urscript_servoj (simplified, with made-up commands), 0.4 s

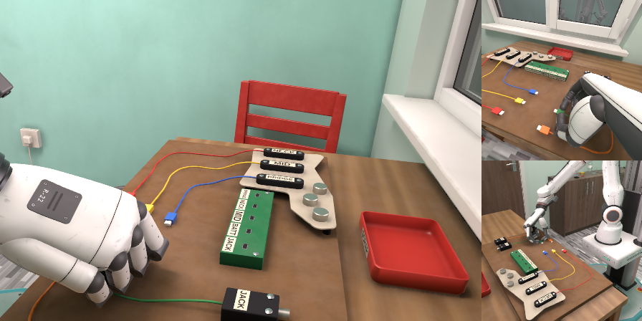R joints 43 4 129 -104 -61 121, 474 -127 777, -2 47 -88, 100 1 -1, 0, tips 24 51 154, 26 80 157, 9 62 96, -14 57 86, -30 57 77. Torso joints 317. Base. Camera 673 -515 1106, -12 91 -40, 99 15 6
servoj([0.7525, 0.0783, 2.2581, -1.8163, -1.0573, 2.1102])
rq_move(255)
set_thumb([0.024, 0.051, 0.154])
set_index([0.026, 0.080, 0.157])
set_middle([0.009, 0.062, 0.096])
set_ring([-0.014, 0.057, 0.086])
set_little([-0.030, 0.057, 0.077])
set_torso([0.317])
set_base([0.000, 0.000, 0.0000])

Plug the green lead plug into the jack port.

servoj([0.7543, 0.0611, 2.2602, -1.7800, -1.0858, 1.9903])
rq_move(254)
set_thumb([0.025, 0.059, 0.150])
set_index([0.027, 0.072, 0.152])
set_middle([0.009, 0.062, 0.090])
set_ring([-0.015, 0.059, 0.080])
set_little([-0.030, 0.058, 0.073])
